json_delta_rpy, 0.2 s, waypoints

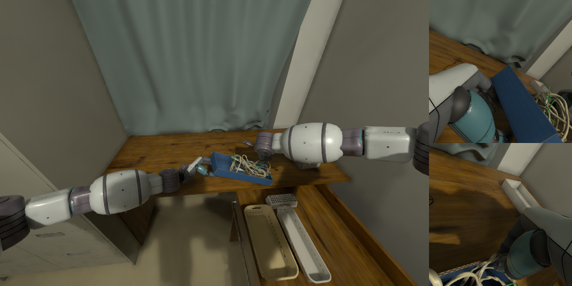R 786 -285 163, 0 -2 -100, 75 -66 1, 0, tips 22 55 152, 24 75 155, 9 55 81. L 705 -11 196, 5 -91 -41, -100 -5 0, 41, tips 21 -27 153, 30 -88 154, 6 -89 154. Base. Head 0 36. Camera 173 0 750, 81 0 -58, 0 -100 0

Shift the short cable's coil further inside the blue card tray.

{"right": {"position": {"x": 0.0, "y": 1.9, "z": 0.0}, "rotation": {"roll": 0.1, "pitch": 0.1, "yaw": 0.0}, "thumb": {"thumb_x": -0.6, "thumb_y": 2.5, "thumb_z": -0.8}, "index": {"index_x": 0.7, "index_y": -5.1, "index_z": -1.2}, "middle": {"middle_x": -0.1, "middle_y": 0.0, "middle_z": 0.7}}, "left": {"position": {"x": 4.7, "y": 5.5, "z": -8.3}, "rotation": {"roll": 1.0, "pitch": 0.0, "yaw": -1.0}, "thumb": {"thumb_x": 0.3, "thumb_y": 0.3, "thumb_z": -0.2}, "index": {"index_x": 0.0, "index_y": -0.5, "index_z": -0.1}, "middle": {"middle_x": 0.0, "middle_y": 0.1, "middle_z": -0.1}}, "base": {"forward": 0.0, "left": 0.1, "turn_left": 0.0}}
